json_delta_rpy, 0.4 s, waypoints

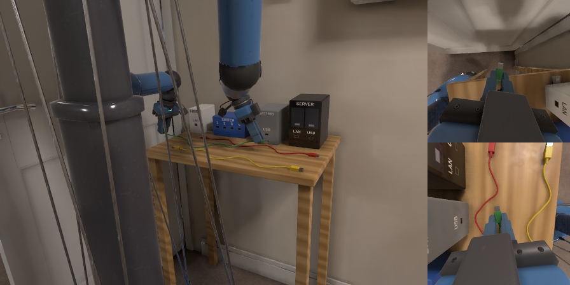R 435 -92 52, 8 -40 -91, -98 -21 0, 15. L 421 327 47, 11 39 -91, 96 -27 0, 15. Base. Camera -493 -494 369, 80 51 -31, 52 -85 -6

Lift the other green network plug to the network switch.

{"right": {"position": {"x": 10.4, "y": 59.7, "z": 19.5}, "rotation": {"roll": -0.2, "pitch": 0.1, "yaw": 24.7}, "grip": 0.00}, "left": {"position": {"x": 20.0, "y": -9.0, "z": 20.6}, "rotation": {"roll": 0.0, "pitch": 0.1, "yaw": -23.8}, "grip": 0.00}, "base": {"forward": 0.0, "left": 0.1, "turn_left": 0.0}}
